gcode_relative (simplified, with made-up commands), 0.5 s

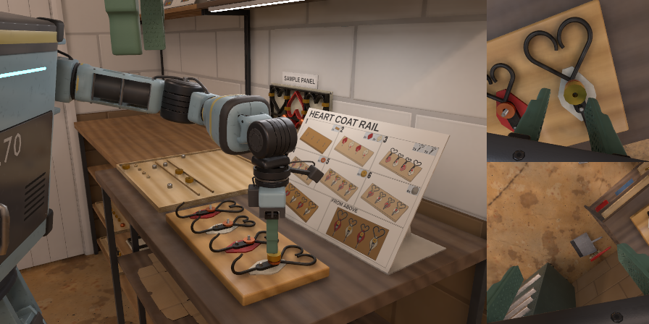R 380 -336 458, 0 0 -100, 0 100 0, 110. L 530 26 73, 1 0 -100, -9 -100 0, 41. Base. Camera 453 -714 457, 3 96 -29, 100 -4 -2

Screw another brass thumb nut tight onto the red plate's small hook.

T2 G91 G1 X-39.2 Y103.9 Z9.3 A0.1 B-0.2 C37.7 S42.4
